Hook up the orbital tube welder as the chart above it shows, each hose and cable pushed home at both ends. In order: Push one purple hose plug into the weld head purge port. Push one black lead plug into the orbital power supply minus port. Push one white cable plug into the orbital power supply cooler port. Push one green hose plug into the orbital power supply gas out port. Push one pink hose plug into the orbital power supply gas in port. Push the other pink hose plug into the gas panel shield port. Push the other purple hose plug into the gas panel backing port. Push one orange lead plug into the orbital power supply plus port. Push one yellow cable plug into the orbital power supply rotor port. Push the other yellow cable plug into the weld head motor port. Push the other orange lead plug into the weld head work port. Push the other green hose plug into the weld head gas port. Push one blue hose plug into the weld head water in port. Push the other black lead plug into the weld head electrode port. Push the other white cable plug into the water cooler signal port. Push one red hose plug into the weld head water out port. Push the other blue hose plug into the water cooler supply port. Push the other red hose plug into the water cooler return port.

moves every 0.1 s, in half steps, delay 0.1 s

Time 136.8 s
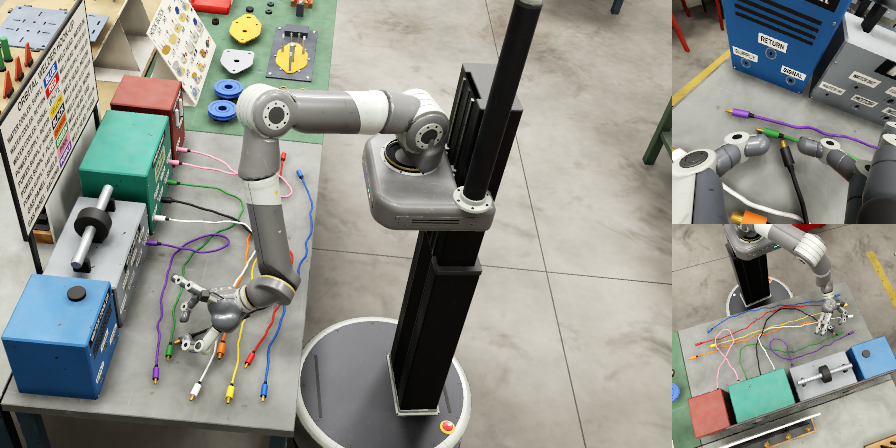C543 R442858532422562499484480597032t500471658i530625657m500526660r470623659e485725570

R490496476498534482500
R490498472498530482500e502506492
R488504466498524486500e500520488
R486512466498518492500e502526482
R490520474e500530484
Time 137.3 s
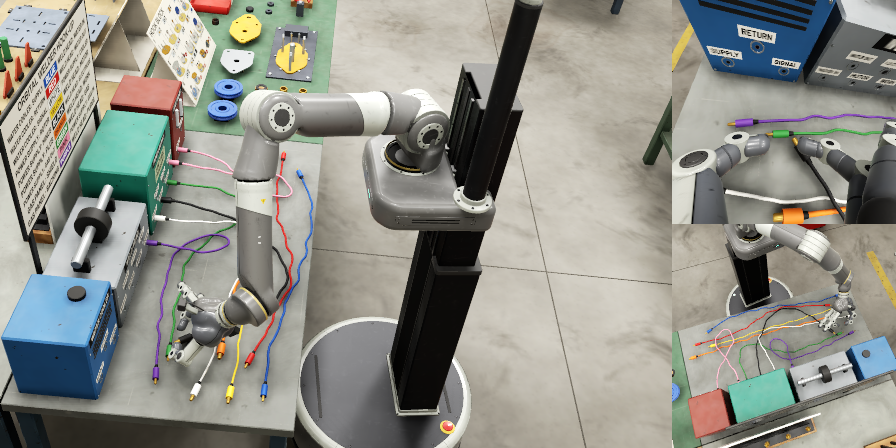C543 R439858524435573520510482598032t500471658i530625657m500526660r470623659e487725566

R494522486
R498512496
hold
R500500502500500500500
hold
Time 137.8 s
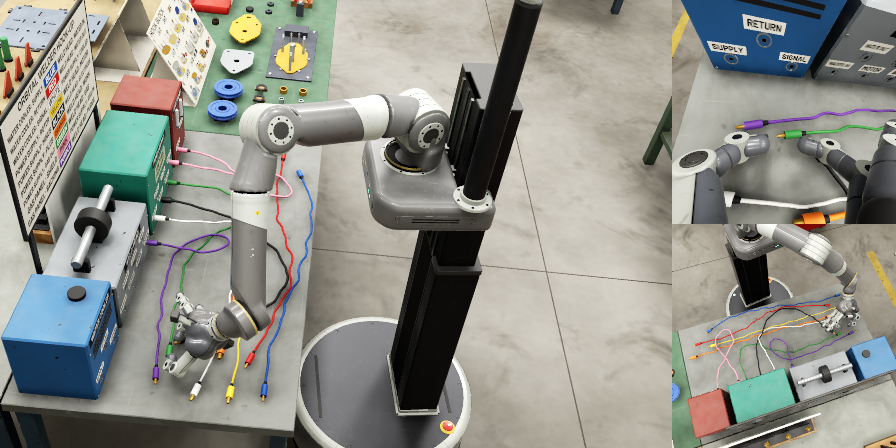C543 R438862521437574522513482598032t500471658i530625657m500526660r470623659e487730563

R498500500
R490502500
R478506502
R456510504
R440516504
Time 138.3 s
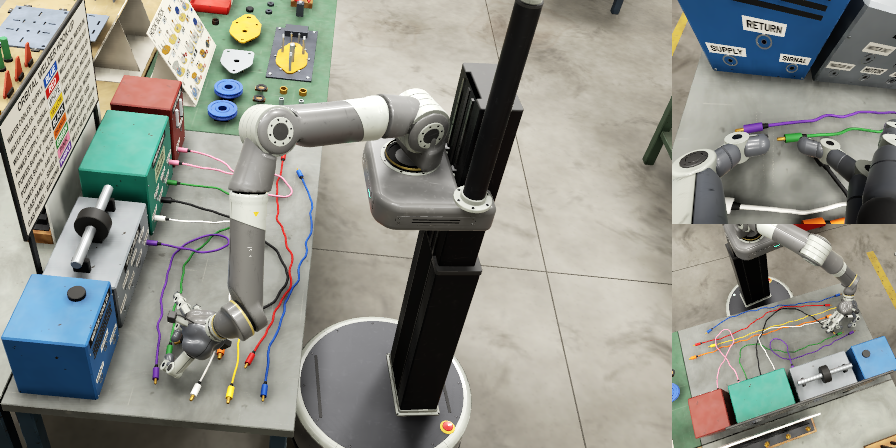C543 R436863521437574522513482598032t500471658i530625657m500526660r470623659e486732564

R442524504
R454530502
R478536500e494540504
R502538500
R528524500
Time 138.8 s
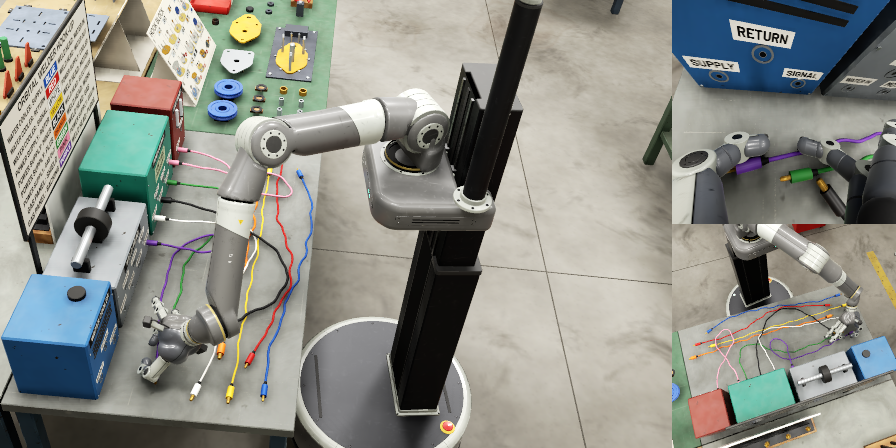C543 R423870522437575522513482597032t500471658i530625657m500526660r470623659e484741565

R544506498
R550492496
R544480496
R522460500500498500500
R502446502500492500500e496454520
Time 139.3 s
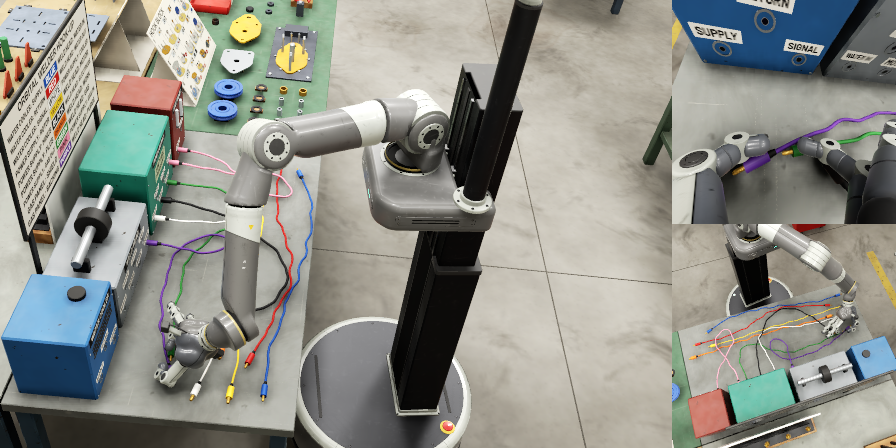C543 R433871521437574522513483598032t500471658i530625657m500526660r470623659e486739563

R496462502500480500500
R500490502500470498500
R502504500500464498500
R502502500500462500500
R504502502498462500500
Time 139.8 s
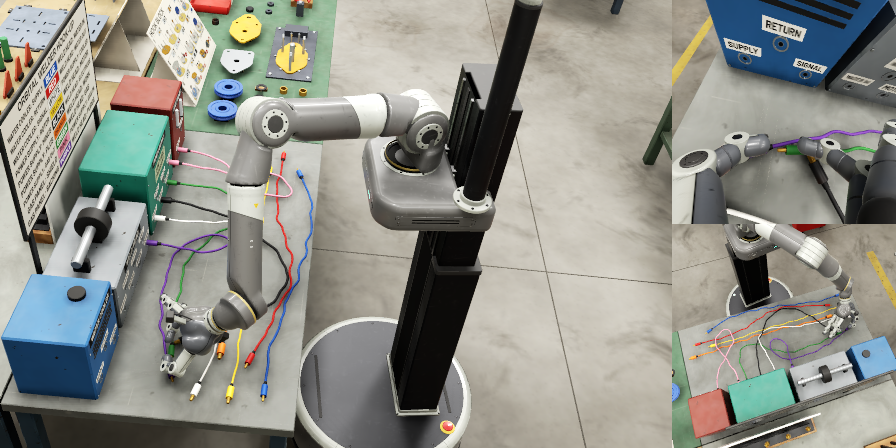C543 R434864521434575507491483598032t500471658i530625657m500526660r470623659e484730570

R506504500498462498500e484492546
R504502502498464498500
R502502502498464500500
R502502500498462500500
R502504500498462498500
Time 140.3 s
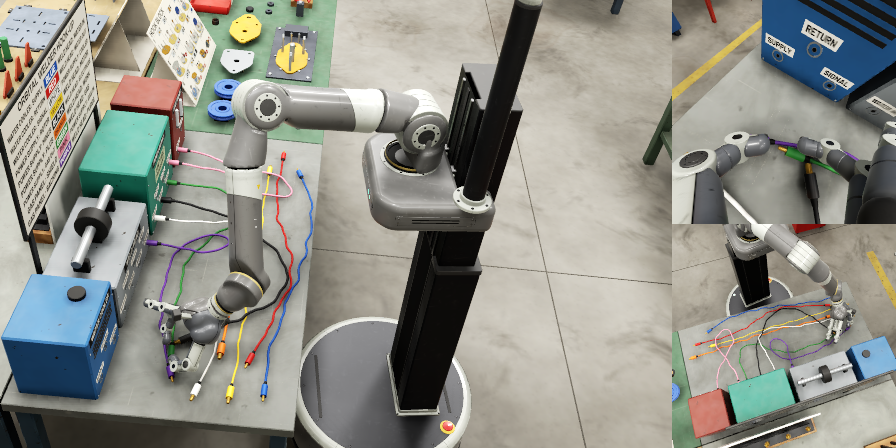C543 R435865520436575484458483589032t500471658i530625657m500526660r470623659e480727581

R502504502498462498500
R502502502498462500500
R502502502498462500500
R504504502498462498500
R502504502498462498500
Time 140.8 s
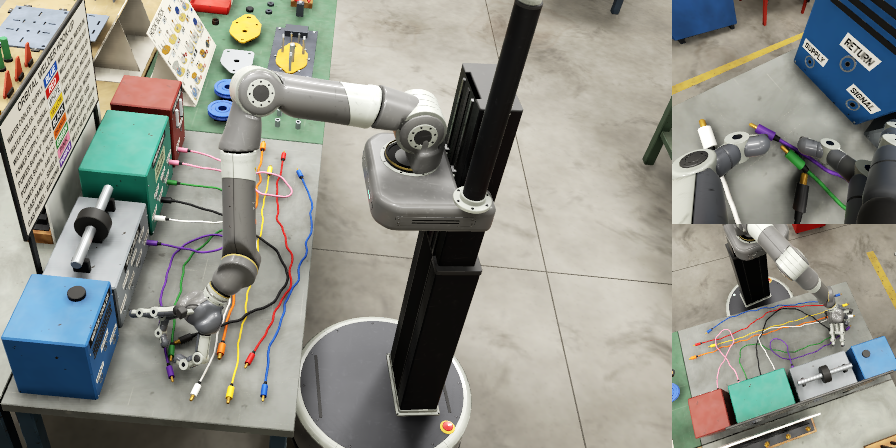C543 R436866520446575462429484568032t500471658i530625657m500526660r470623659e477727594

R502502500498462498500
R502502500498462498500
R500502500498462498500
R502504500498462498500
R502502500498462498500
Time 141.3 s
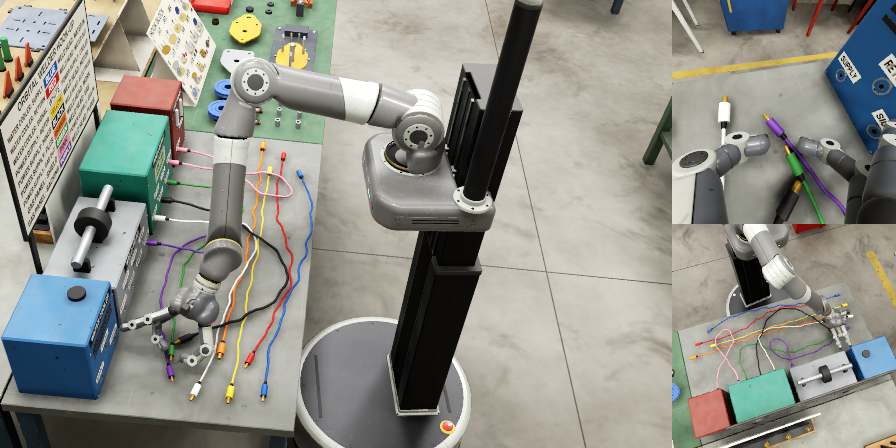C543 R438867519465575445409485538032t500471658i530625657m500526660r470623659e475731609

R502502500498462498500
R500502500498464500500
R500504502498466498500
R500502502498470498500
R498500502498480500500
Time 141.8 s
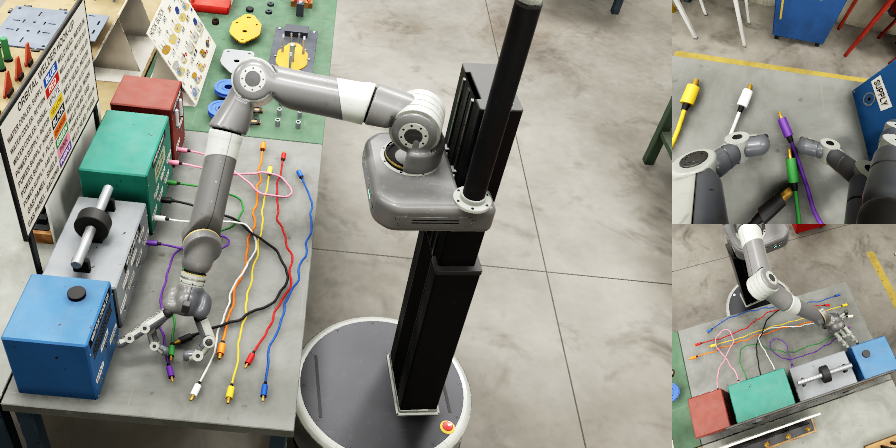C543 R439868519486575436401486504032t500471658i530625657m500526660r470623659e475743626

R500500500498488500500
hold
hold
hold
R496508488500510500500t500504500m500496501r500502498
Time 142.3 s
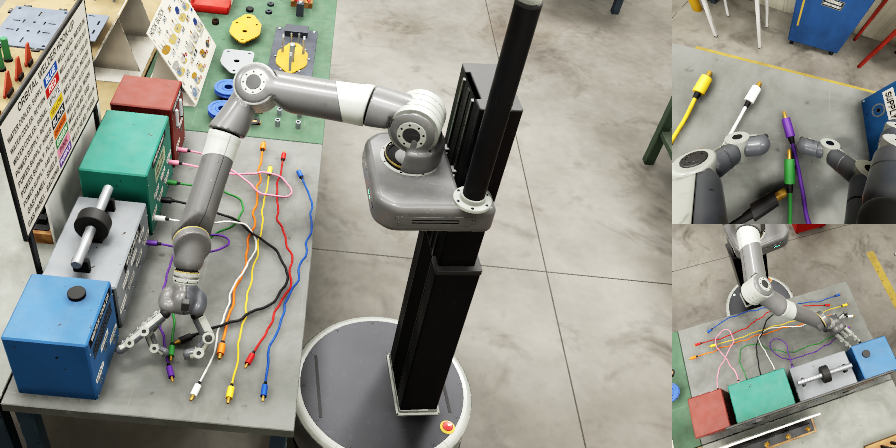C543 R439868519493575434401486494032t500471658i530625657m500526660r470623659e476749631

R492516480500518498500
R492524476500522498500t500504500m500495500
R492528480500524500500t500504500m500494500
R496524490500516502500m500494500
R498518496t500503500m500495500
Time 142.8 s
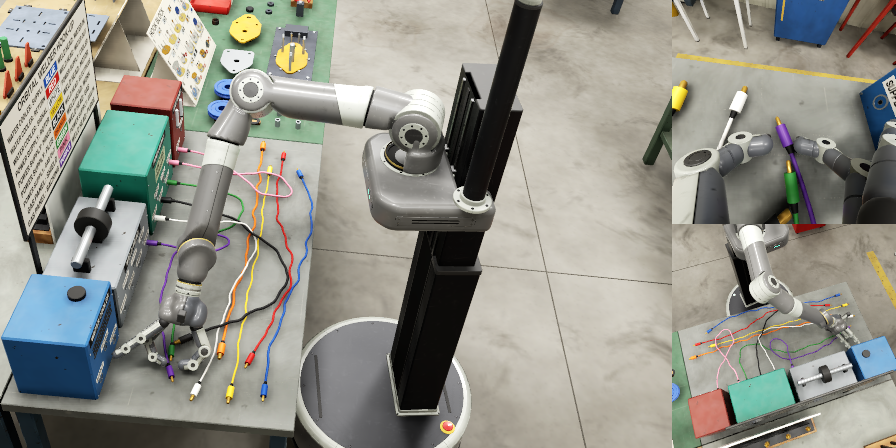C543 R437873514484575435401487509023t500475658i530625657m500521660r470622660e474748621

Rt500504500m500500499
R500510502502502500500t500503500m500501500
Rt500504500
hold
Rt500503501
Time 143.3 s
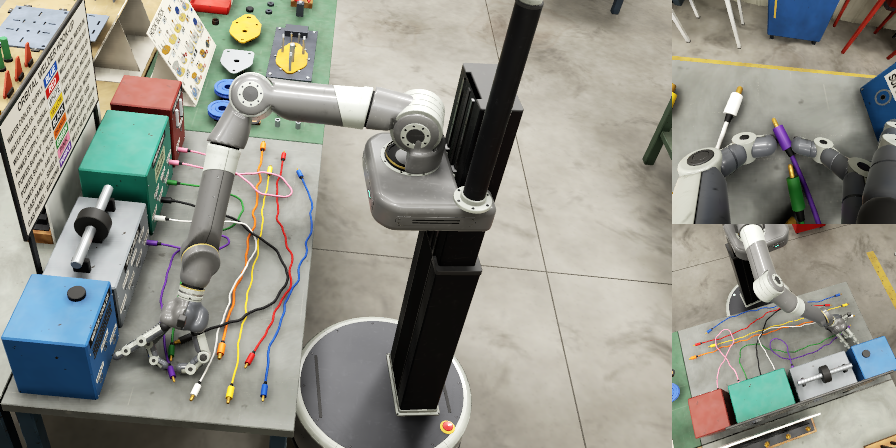C543 R437874514482575436402487512017t500479657i530625657m500519660r470622660e474748619

Rt500503501
Rt500503501
Rt500501499i500499500m500494497r500502498
Rt500506496i500496503m500483491r500499501
Ri500494505m500484492r500497503
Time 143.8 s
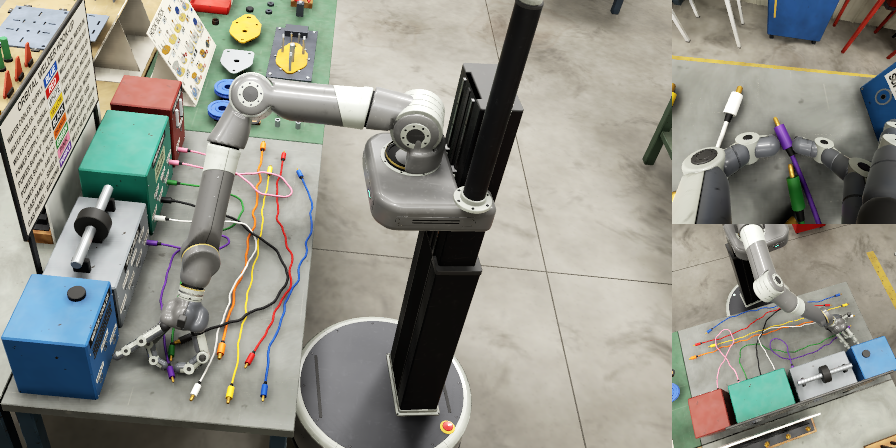C543 R437874514482575436402487512013t500483657i530624657m500520660r470622660e474748618

Rt500506497i500492506m500488495r500496503
Rt500508497i500492506m500488495r500495504
Ri500492506m500487494r500495504
R500506500t500509496i500493505m500486494r500493505
Rt500510495i500493505m500485493r500494504
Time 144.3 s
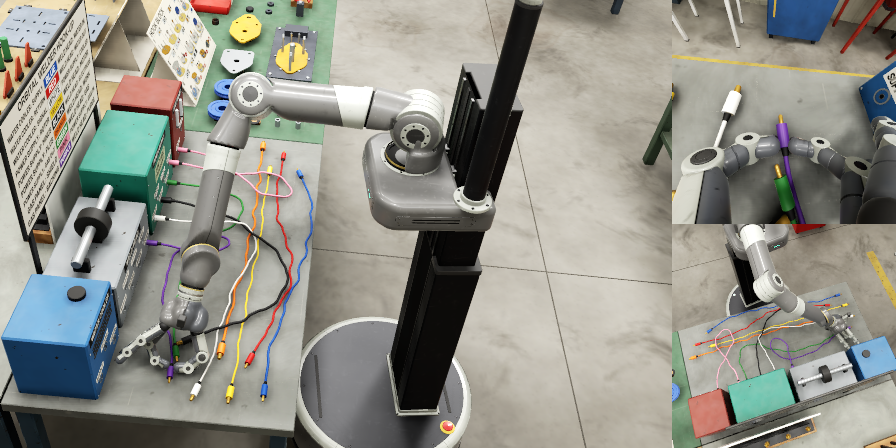C543 R437874514481575436402486512009t500483657i530614665m500515658r470619662e474748618

Rt500511494i500493504m500484492r500494504
Rt500512494m500483492r500492506
Ri500496502m500483491
hold
Rt500513492i500497502m500481489
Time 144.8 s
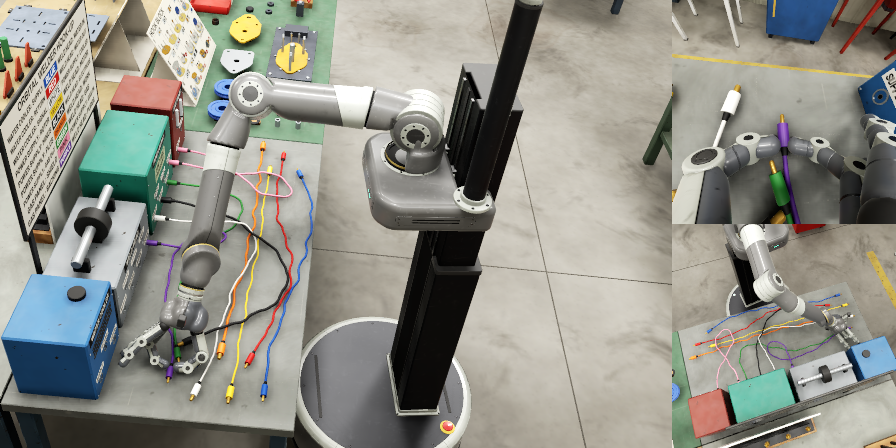C543 R437874514481575437402485512008t500483657i530605671m500515659r470616664e474747618

hold
hold
Rt500514491i500497501m500479488
hold
Rt500515490i500497501m500478487r500493505
hold
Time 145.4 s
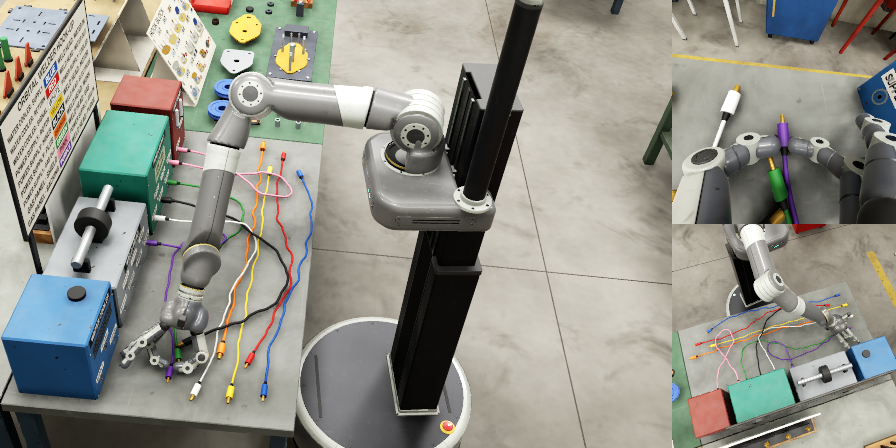C543 R437874514480575437402485512008t500483657i530599674m500515659r470615665e474747618

Ri500511494r500511491
Ri500516490r500514488
Ri500516490r500514487
Ri500514490m500477487
Ri500510493r500501500
Ri500508494r500499501
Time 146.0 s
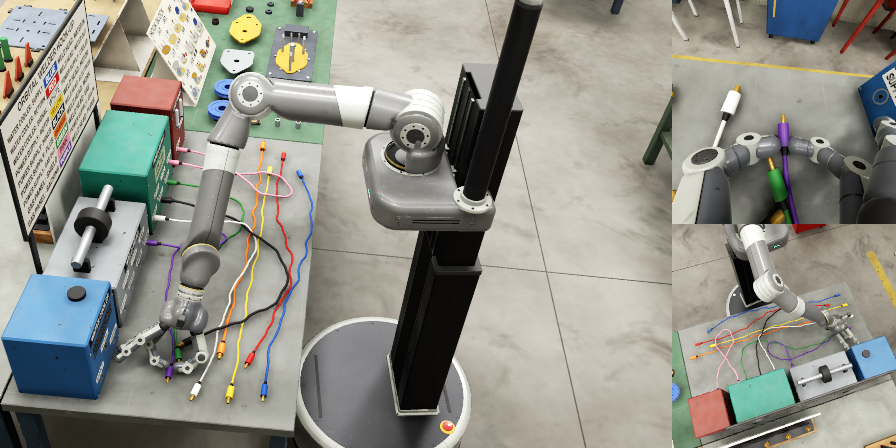C543 R437874514481575436402486512008t500484657i530618662m500515659r470627655e474748618

Ri500506495r500499501
Rt500515491m500477486
hold
hold
R504488496
R506466492
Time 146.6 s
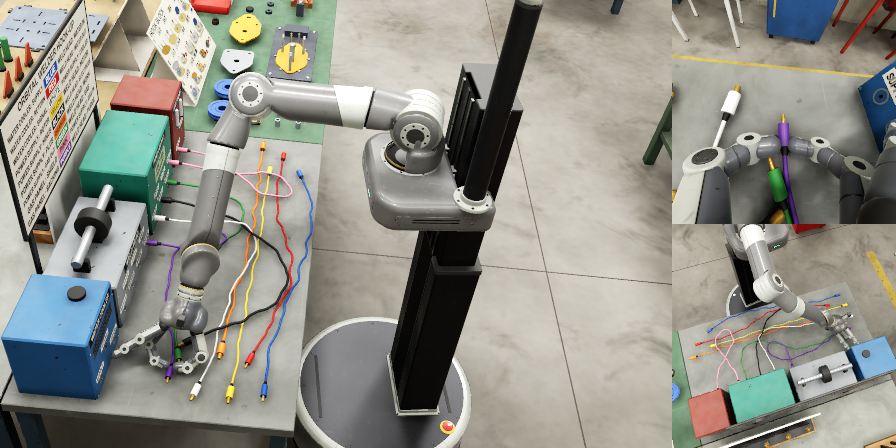C543 R437874514482575436402486512007t500484657i530626656m500515660r470624658e474748618

R510440480500498500500
R518428468500496500500
R526432452500494500500
R532444442500492500500
R536452436500494500500
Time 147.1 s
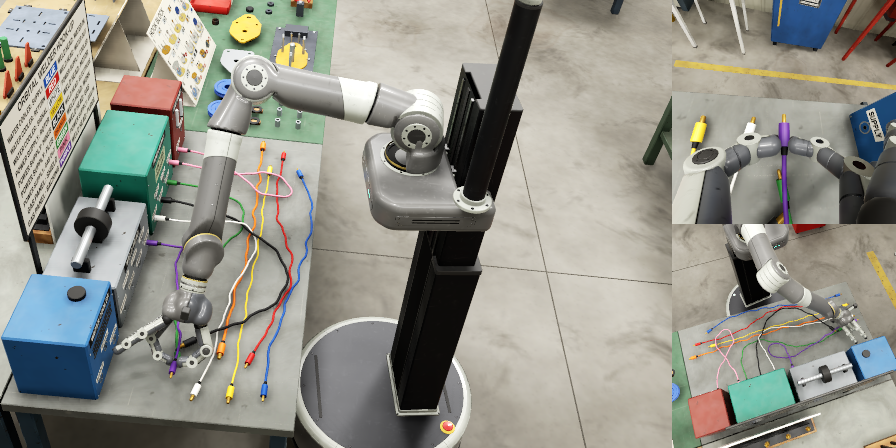C543 R442858505484575436401486509007t500484657i530626656m500515660r470624658e475733613

R538456432500494500500
R538460430500494500500
R538462432500494500500
R534454442500494500500
R526448456500494500500
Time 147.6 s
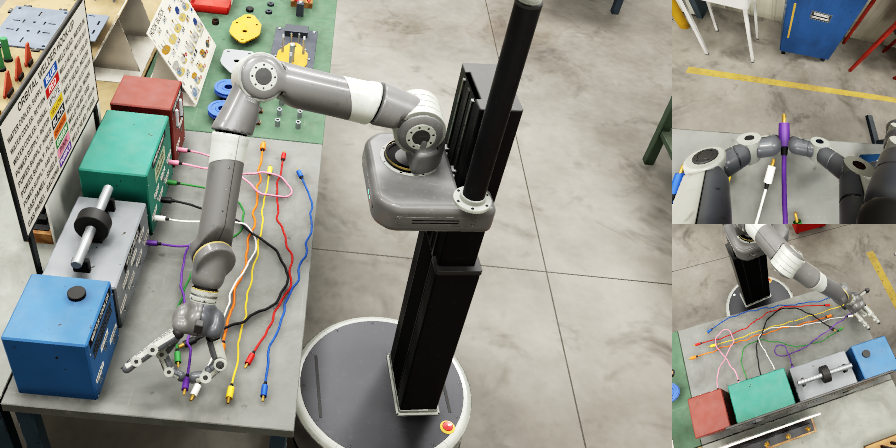C543 R452846487487575435401486503007t500484657i530626656m500515660r470624658e478722597

R514452478
R504456498
R498440520
R498422540
R500420564498504500500
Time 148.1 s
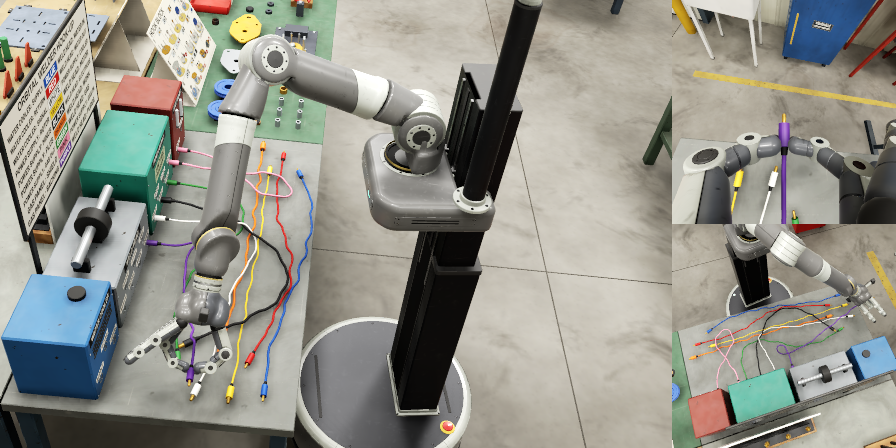C543 R454830485488575435401486502007t500484657i530626656m500515660r470624658e483710596

R500432580494510500500
R498444592490514500500
R498456600486518502500
R498464606484518504500
R500472606482518504500
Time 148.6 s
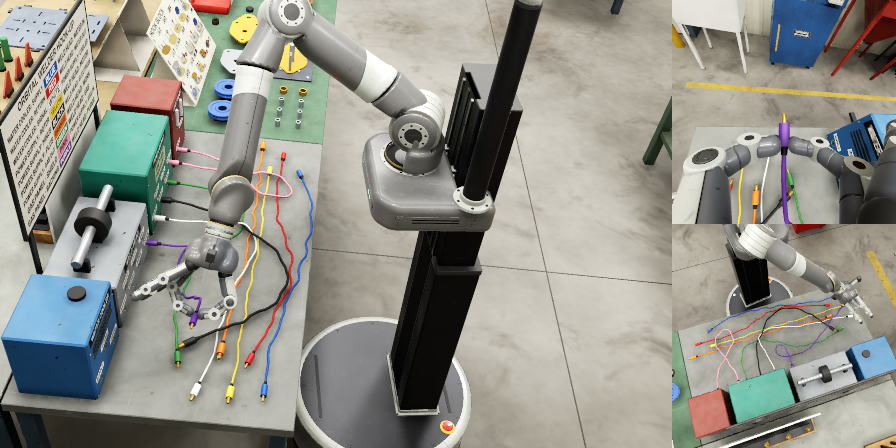C543 R454814509478569431402485515007t500484657i530626656m500515660r470624658e490696620

R498478608482518506500e532514626
R498482608484518506500e540520624
R500486608484518506500
R500490610486518506500
R498494610486518506500
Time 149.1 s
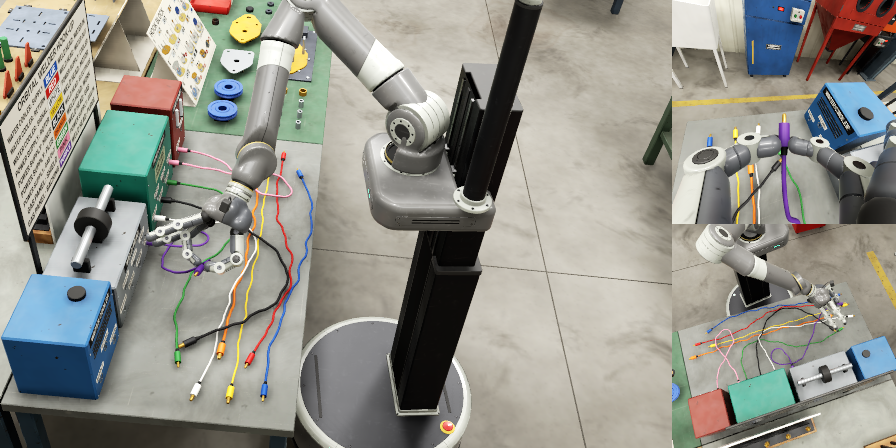C543 R454808539462557427408483535007t500484657i530626656m500515660r470624658e501699654

R498496610486518506500
R498498610488518506500
R498500610490518506500
R498502608492518506500
R498504608492518506500e606552576
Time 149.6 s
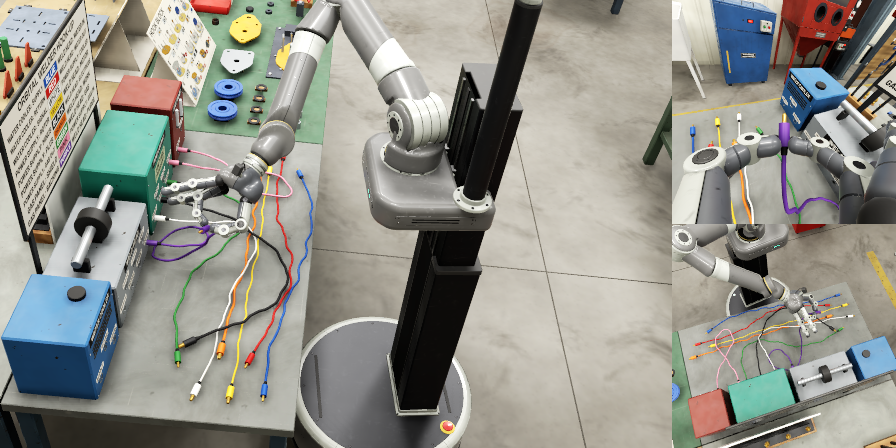C543 R453807570446547430417482552007t500484657i530626656m500515660r470624658e523711685

R498506606492516506500
R498506608494516506500
R496508608496518504500
R496510606498518504500
R496512606498516502500
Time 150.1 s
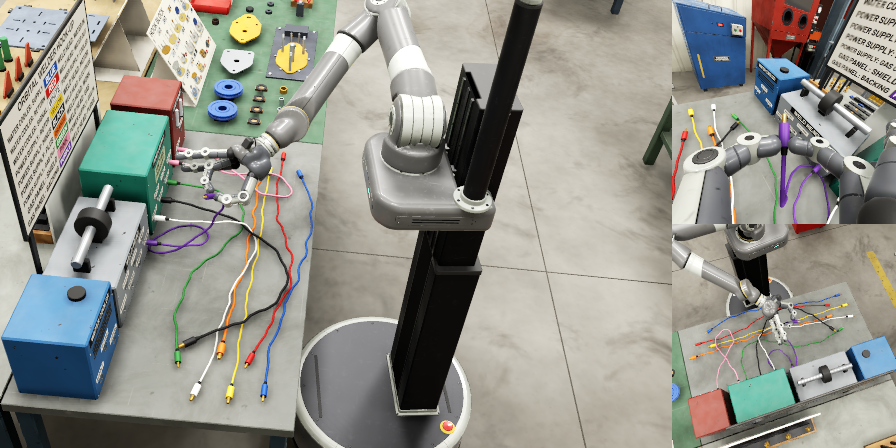C543 R452808600433540438427480566007t500484657i530626656m500515660r470624658e555728702

R496514608498516502500
R496514608498518502500
R494514606500518500500
R494518604500518498500
R492518600500518498500
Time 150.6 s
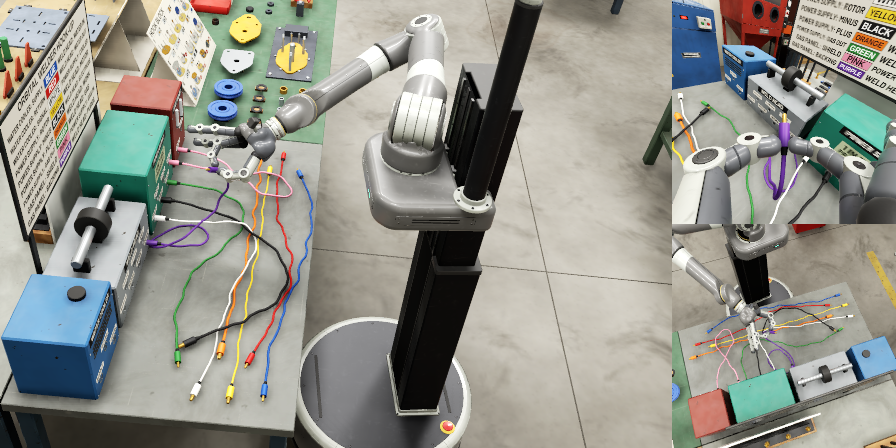C543 R450812631423538449439480577007t500484657i530626656m500515660r470624658e584746705

R494514572502514498500e524504496
R498508542502508498500e506484500
R498506528502506500500
R498506526502506500500
R498506528502506498500
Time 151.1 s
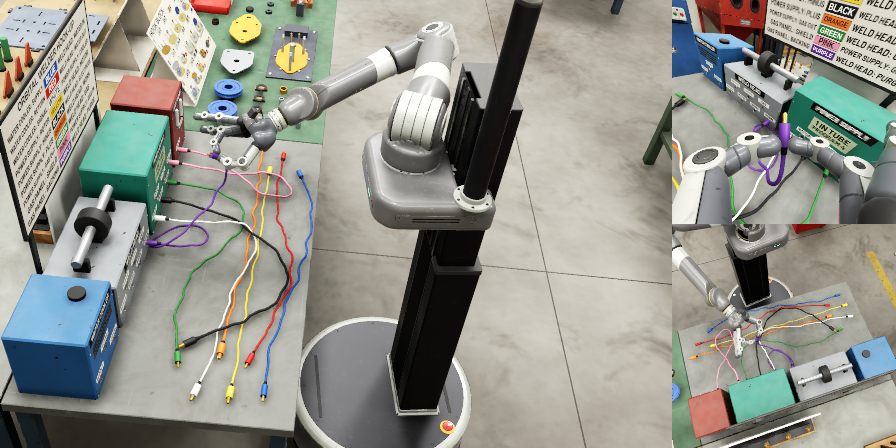C543 R449815646419539457447480583007t500484657i530626656m500515660r470624658e592750704

R498506528
R498506528500504498500
R496508542500508498500
R494514566502512496500
R492520582504516496500
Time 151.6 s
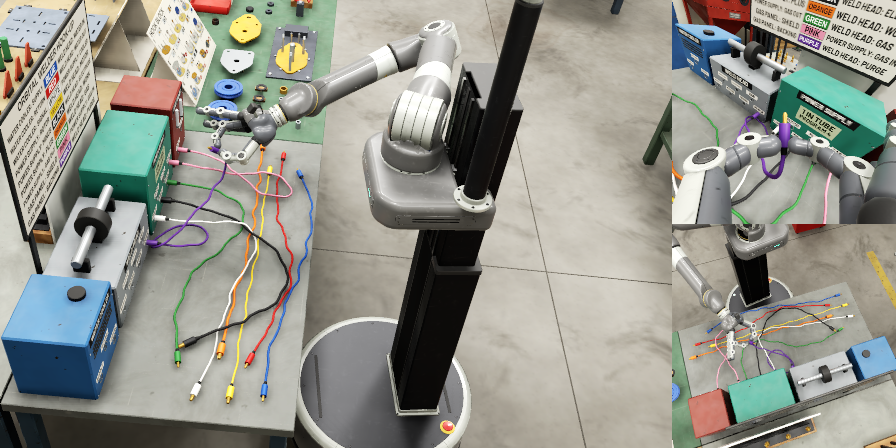C543 R448818657417542463452481586007t500484657i530626656m500515660r470624658e593749704

R492524594504518494500
R490528600504518492500
R488530602504520490500
R486532602504522486500
R484534600504522484500e450452506
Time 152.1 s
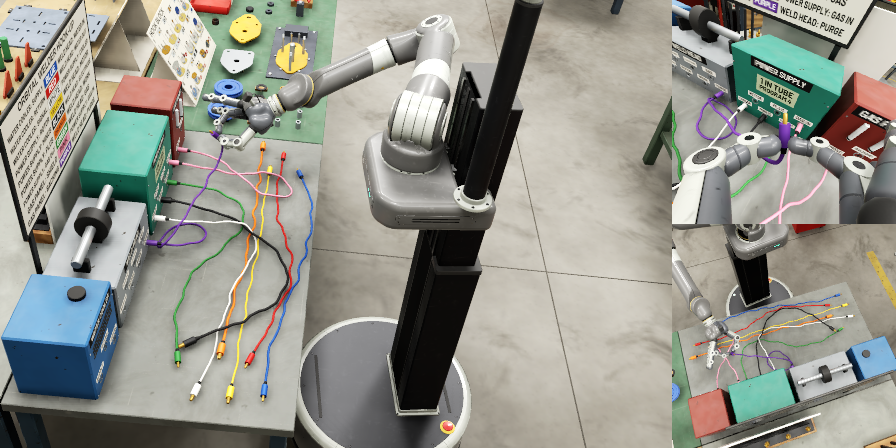C543 R445825684415549478466482592000t500488655i530626656m500507656r470624658e591745704

R482536596504522484500r500502498e438452504
R480538596504524482500e424448502
R484532572504518484500r500503497e432452498
R492514532e464474498
R500502504502504498500r500504496e488486498
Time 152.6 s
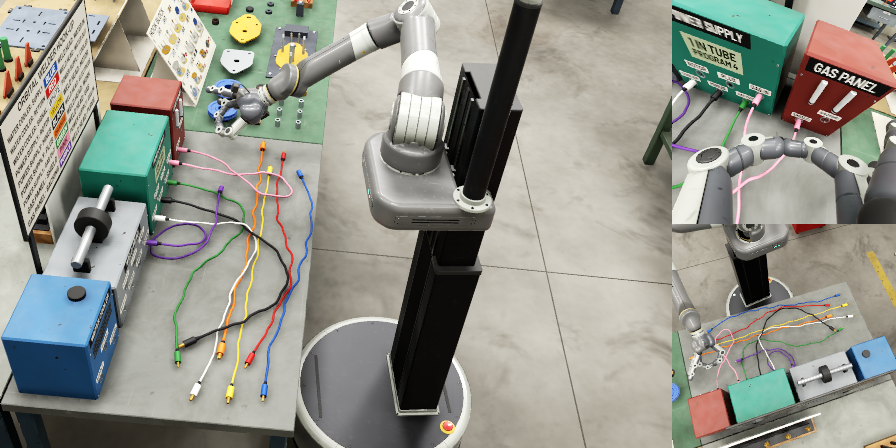C543 R440835708421561494480484597000t500489654i530626656m500507655r470624658e576735705

Re496492498
hold
hold
R500490500t500497502i500499501m500499500r500501499
R500478500t500484504m500518505
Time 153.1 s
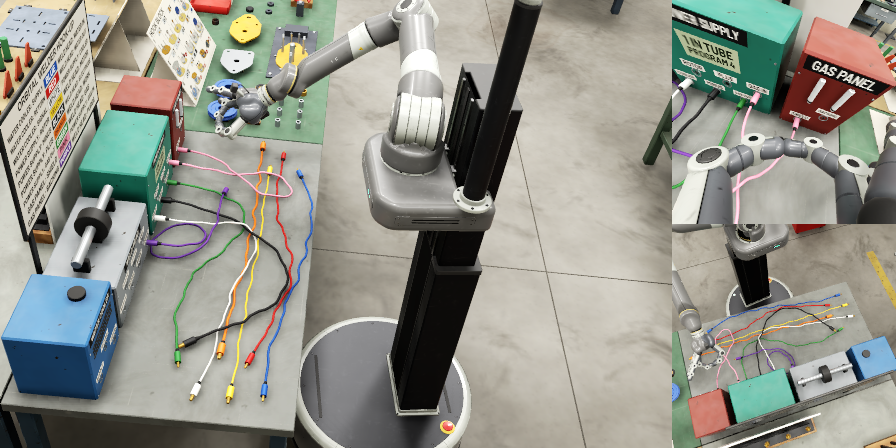C543 R441835707421561495481483597000t500489654i530626656m500507655r470624657e574733705

R500464500t500480505m500522505
R500458498t500484503m500518503
R500466498m500509501
R500478500t500497500
R500490500t500499499
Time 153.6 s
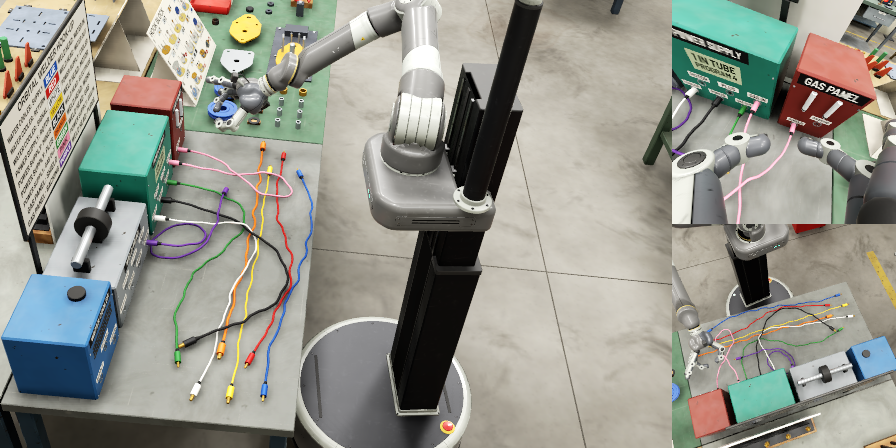C543 R441826707421561495481483597033t500471658i530625657m500527660r470623658e575725703

Rm500499500
Rt500501500
R500500500
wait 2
R498502496498500498500
R496504492498502498500
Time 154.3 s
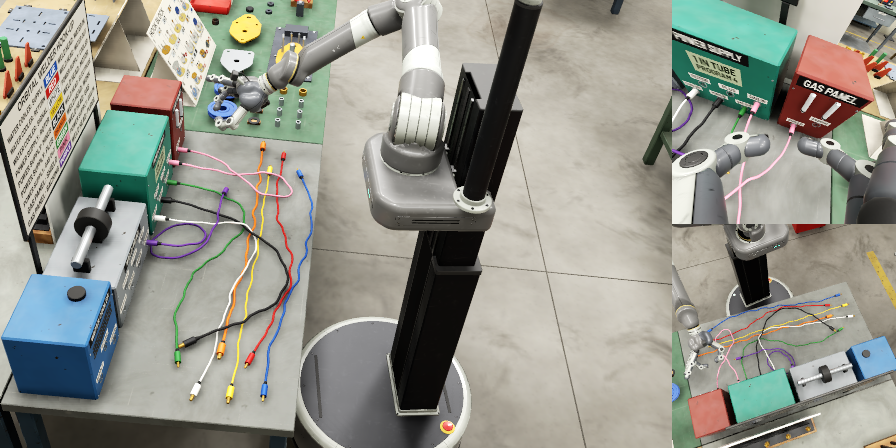C543 R441825707421561495481483597032t500471658i530625657m500527660r470623658e575724703

R494504488498504498500
R492506484496504496500
R490508482494504494500
R488510478494504494500
R488512476494506492500
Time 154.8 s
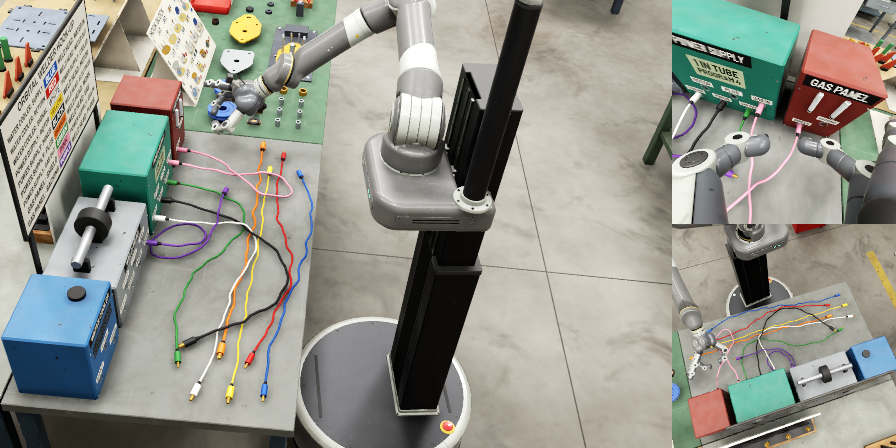C543 R438827704423564495484488598032t500471658i530625657m500527660r470623658e570722702

R488512474492508492500
R486512472492510490500
R488514470494512490500
R488514468494512490500
R490516470494512488500
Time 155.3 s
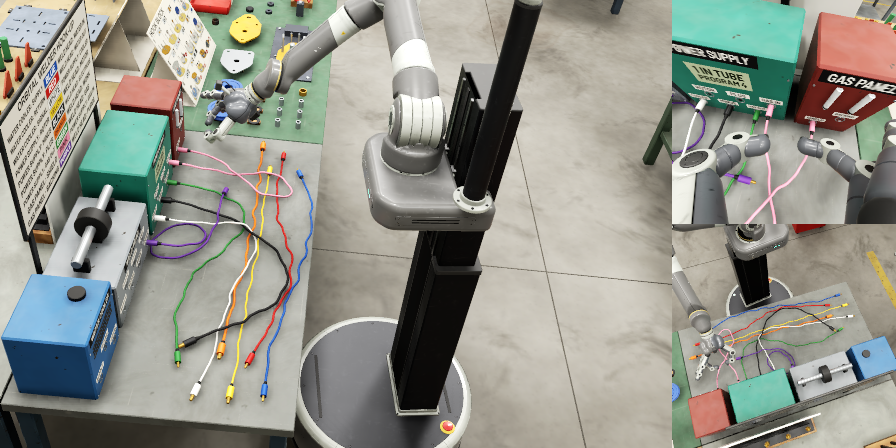C543 R435831696428570497492496600032t500471658i530625657m500527660r470623658e559716699

R490514470494514486500
R492512470496516486500
R494510470496518488500
R494508472498520488500
R496506474498520488500
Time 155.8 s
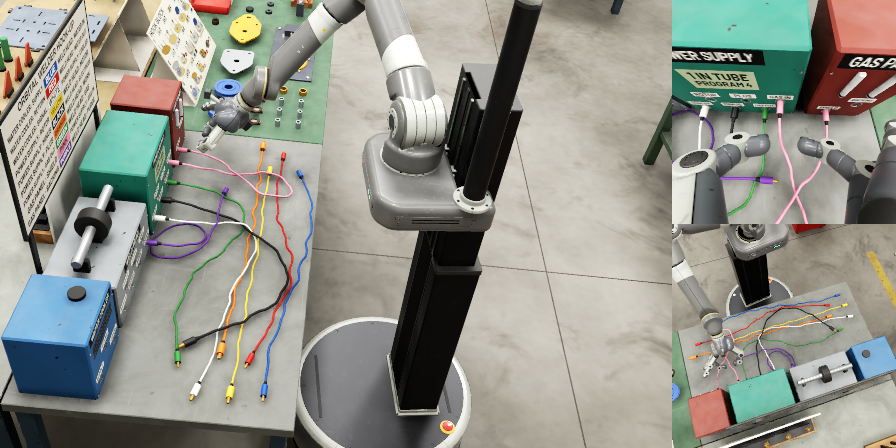C543 R433835688437577503508502600032t500471658i530625657m500527660r470623658e543708692

R498504474500522488500
R500502476502522488500
R504500478502524488500
R508502478502524488500
R512504478502524490500
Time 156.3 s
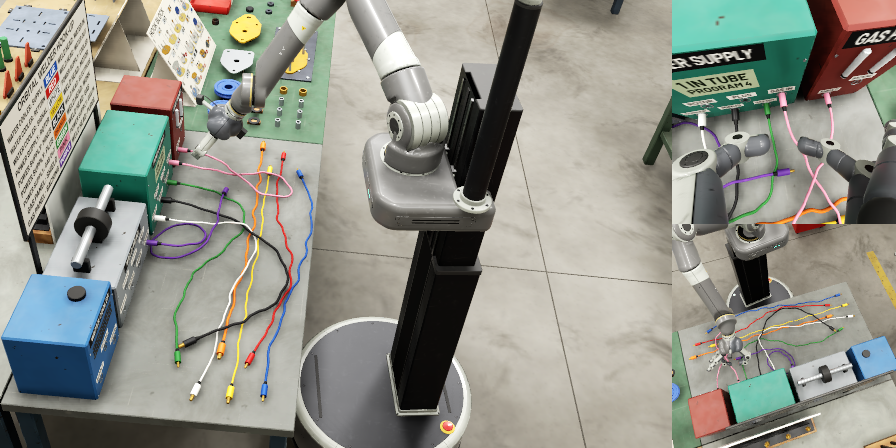C543 R434836682447584516529500596032t500471658i530625657m500527660r470623658e528698680

R518504480502526490500e454474442
R522504482504526490500e452472436
R522502484504526492500e456474436
R524500484506526492500e460478436
R524494488506526494500e464478434
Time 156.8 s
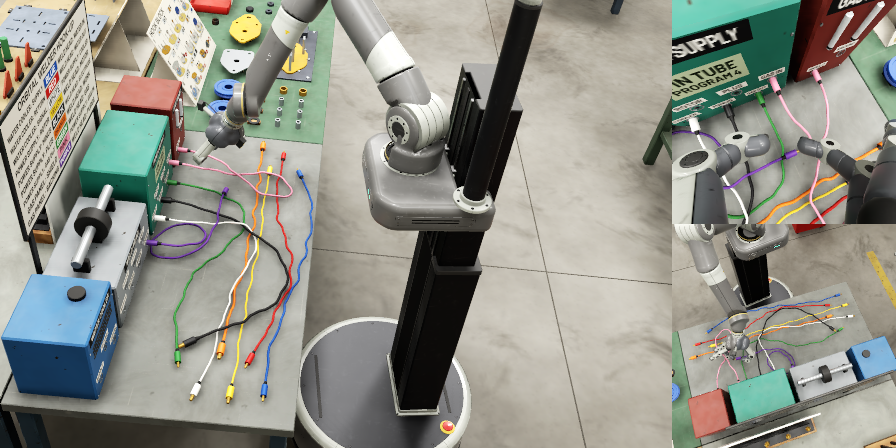C543 R439837677460587529552495585032t500471658i530625657m500527660r470623658e517691665

R524490490508526494500e468478434
R524486490508526496500e472480438
R524482492508526498500e478480438
R522480494510526500500e482482440
R522478494510526500500e484484442
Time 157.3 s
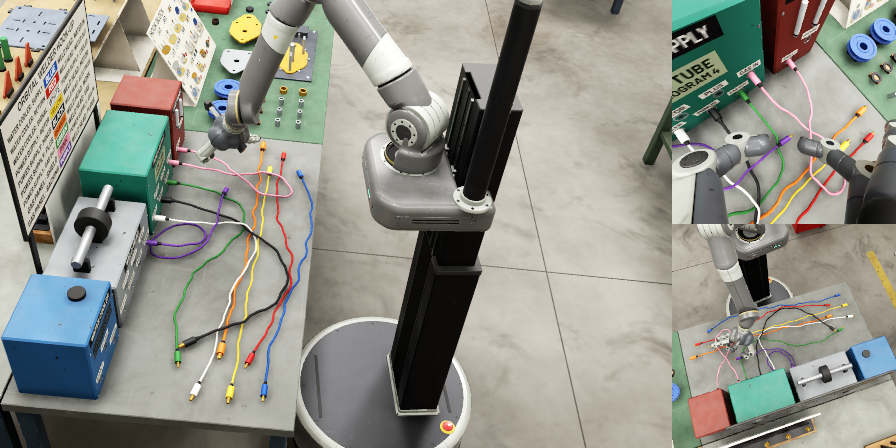C543 R446833675471585544571489569032t500471658i530625657m500526660r470623658e509685648

R522476494508524500500e488484444
R522476494508524502500e490484448
R522478494510522502500e492488452
R522480494508520502500e494490456
R522484494508520502500e496492460
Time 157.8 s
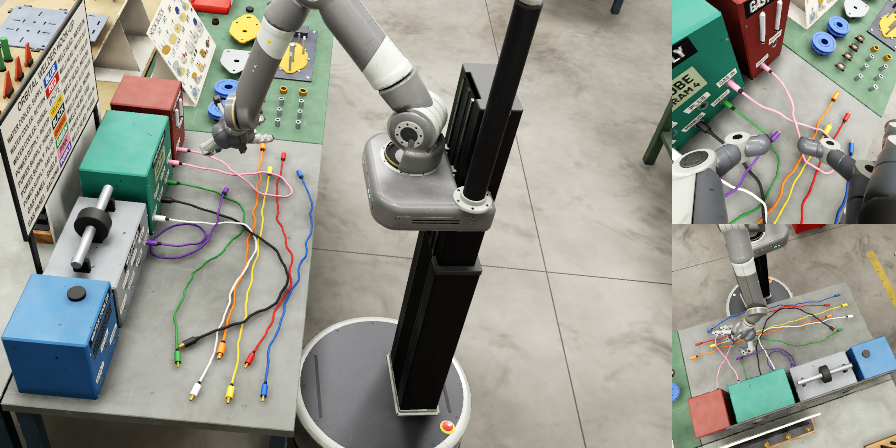C543 R453827674480581556585486551032t500471658i530625657m500526660r470623658e507681634

R524486496506518502500e494494464
R524488498506516502500e496494466
R522490496506516502500e496496470
R520492496506514500500e496500474
R518494498504512500500e496498478
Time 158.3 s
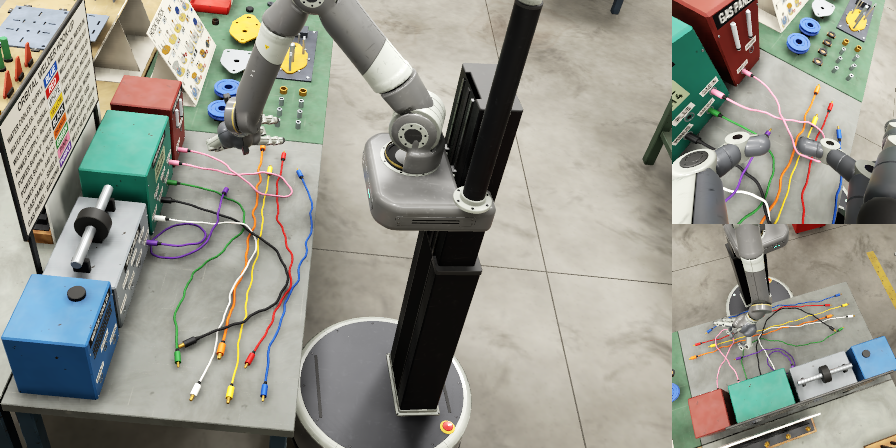C543 R459823673488577563593486535032t500471658i530625657m500526660r470623658e506679624

R516496498504510502500e496498480
R514496498504508502500e498500484
R512496500502506500500e500500488
R508496500502504500500
R504498500502504500500
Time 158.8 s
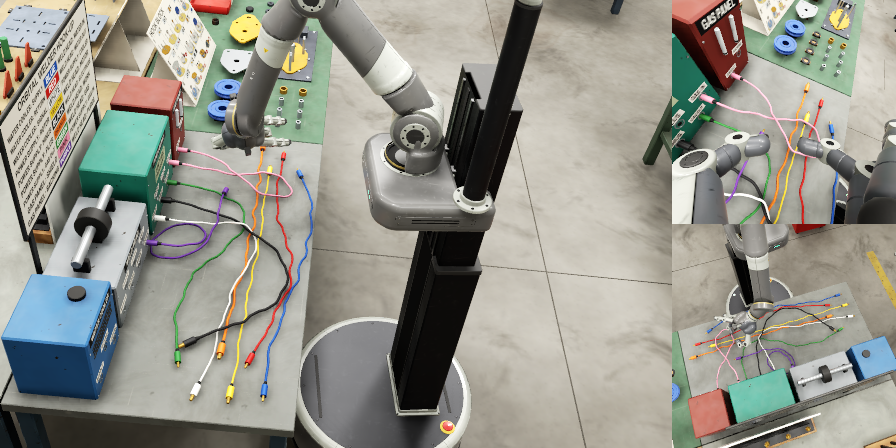C543 R463821672492575566595486528032t500471658i530625657m500526660r470623658e506678619

R502500500
hold
hold
R498512500500504500500
R496526500500510500500
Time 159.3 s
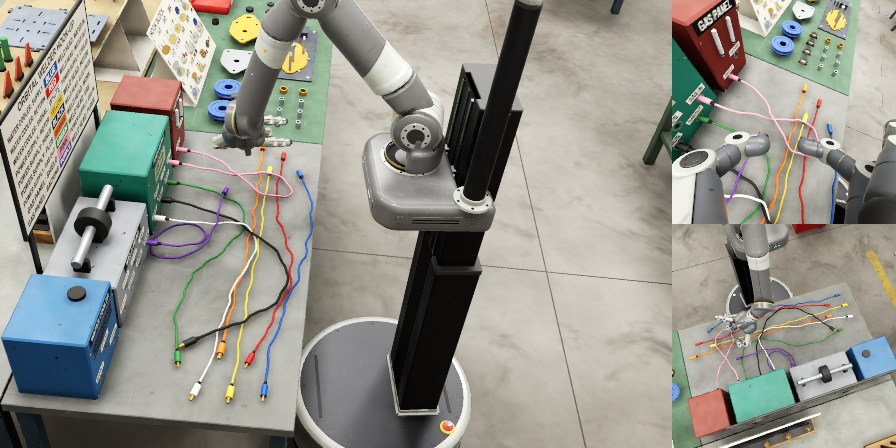C543 R464822672493575566596486526032t500471658i530625657m500526660r470623658e505678619

R486548500500520500500
R476564500500528500500
R468572500500530500500
R466574500500530500500
R466574498500530500500
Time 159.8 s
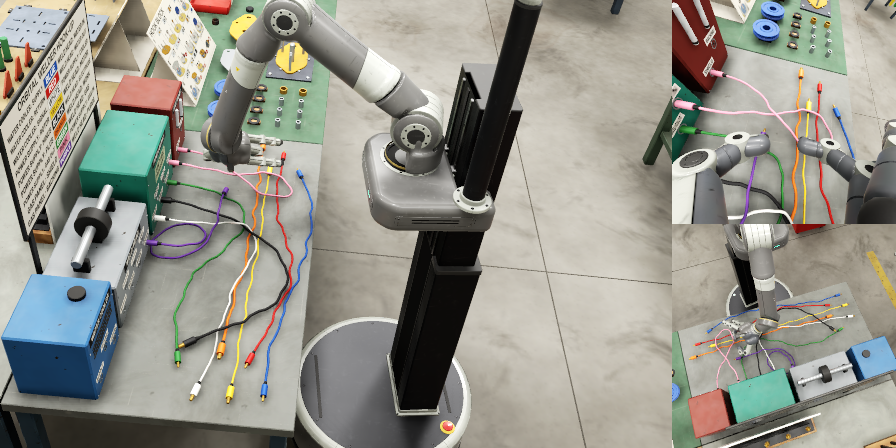C543 R458837672508574566599486503032t500471658i530625657m500526660r470623658e493693619

R464574498500528500500
R466574498498526500500
R470574500498524502500
R476568502500516502500
R482560500500508500500
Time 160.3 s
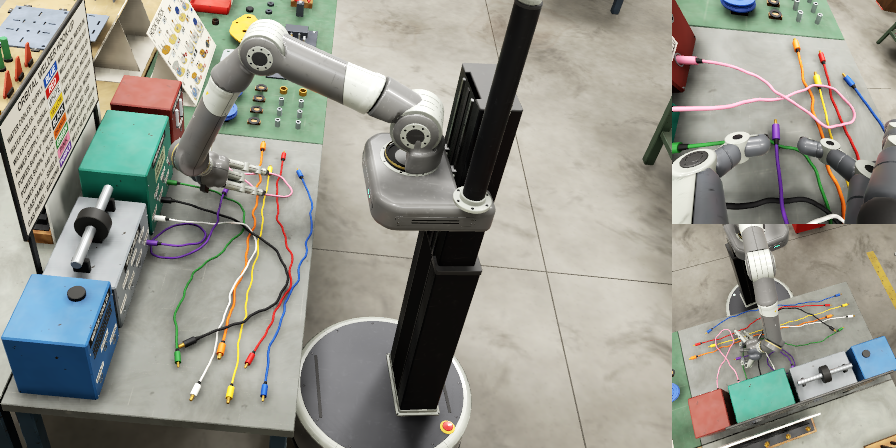C543 R450858672526575561596486477032t500471658i530625657m500526660r470623658e480718623

R490542498500504502500
R496524500
R500510500
hold
hold
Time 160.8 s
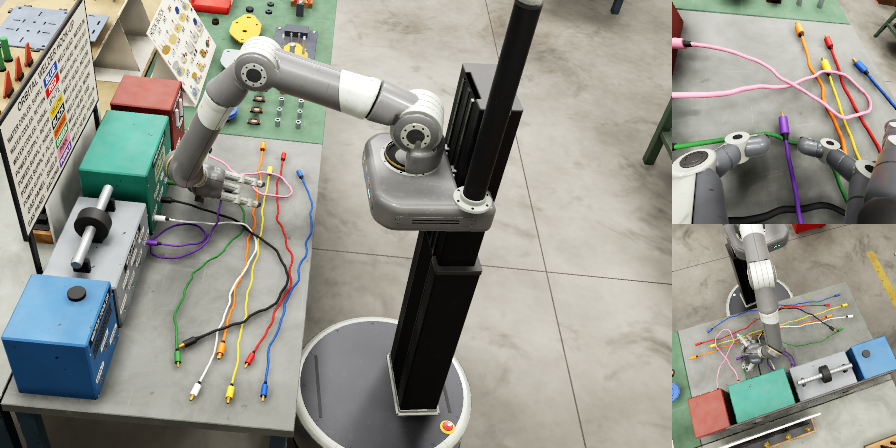C543 R448867672527575561596486474032t500471658i530625657m500526660r470623658e477729623

hold
R502502508500496500500
R506504516500494500500
R512506528500490498500
R514510538500486500500
